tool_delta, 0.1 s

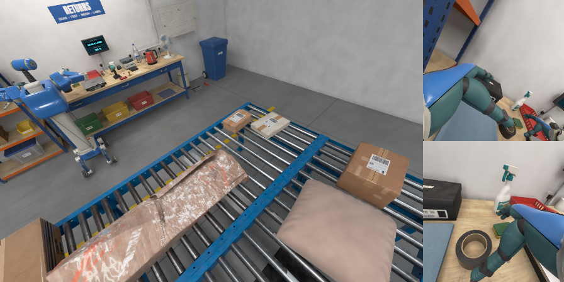R -2288 970 2492, -48 87 -6, -20 -4 98, 96, tips 15 -28 114, 21 121 114, 4 121 115. L -2464 797 2137, 42 17 89, 90 1 -43, 96, tips 15 12 123, 21 -106 124, 4 -106 125. Base. Camera 2012, -7 69 72, 99 10 0

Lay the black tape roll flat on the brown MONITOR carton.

R502498546504493502500t500500500i500500500m500500500 L500500500500500500500 B500500500
